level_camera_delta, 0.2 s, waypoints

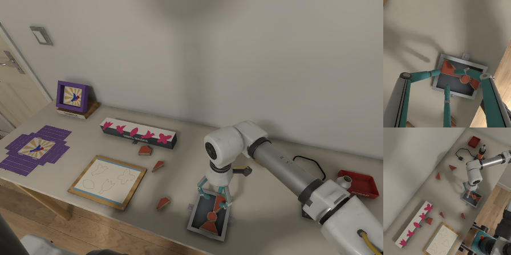R 62 667 307, 0 100 0, -53 0 -85, 43, tips 0 -28 200, 24 14 200, -25 14 200. Base. Camera 721, -3 71 70, 100 4 0

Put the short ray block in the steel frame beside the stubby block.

R446486502500507500501t500500500i500500500m500500500 B500500500
